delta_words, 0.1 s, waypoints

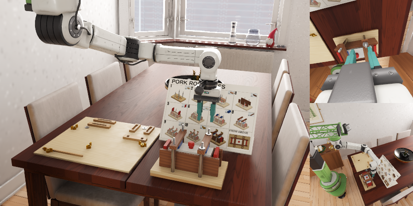R 205 483 1205, 0 100 0, 95 0 -33, 38. Base. Camera 694, 1 33 94, 100 -2 0

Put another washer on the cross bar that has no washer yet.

R left 61 up 8 away 39 tipaway 0 B500500500
